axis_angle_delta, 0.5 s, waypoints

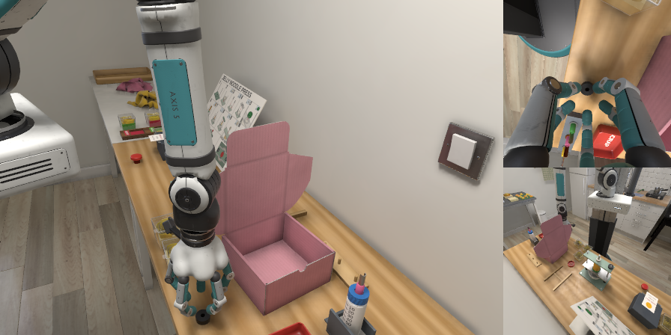R 281 -276 62, 0 0 -100, 59 -81 0, 42, tips 0 -29 147, 27 -9 147, 17 23 147, -17 24 147, -28 -9 146. Base. Camera 1 -688 606, 62 63 -46, 72 -69 3

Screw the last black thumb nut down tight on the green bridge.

position: 0.1 -0.3 -4.5; rotation: -0.01 0.01 1.00 0.3; gripper: 4.2; thumb: 0.0 0.0 0.0; index: 0.1 0.0 0.0; middle: -0.1 0.0 0.0; ring: 0.1 -0.1 0.0; little: 0.0 0.1 0.0
base: 0.0 0.0 0.0
